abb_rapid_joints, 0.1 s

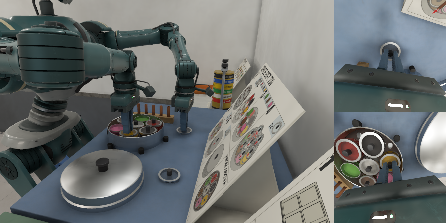R joints 95 27 -100 127 -90 81 -81, 305 -57 64, 0 0 -100, 1 -100 0, 12. L joints 99 26 -113 97 96 -70 68, 458 90 23, 0 0 -100, -1 -100 0, 13. Torso joints 380. Base. Camera 587 -636 365, -24 90 -36, 97 26 0
T_ROB_R: MoveAbsJ [95.4,27.0,-100.0,126.5,-90.3,81.1,-81.4], vmax, fine, tool0;
T_ROB_R: g_MoveTo 12.3;
T_ROB_L: MoveAbsJ [98.7,25.6,-113.1,96.6,95.9,-69.8,67.7], vmax, fine, tool0;
T_ROB_L: g_MoveTo 12.5;
Set_torso [380.1];
Set_base [0.0,0.0,0.0];

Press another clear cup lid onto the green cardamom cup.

T_ROB_R: MoveAbsJ [95.4,26.9,-99.9,126.3,-89.8,81.3,-81.7], vmax, fine, tool0;
T_ROB_R: g_MoveTo 27.3;
T_ROB_L: g_MoveTo 0.5;
Set_base [-0.1,-0.1,0.0];
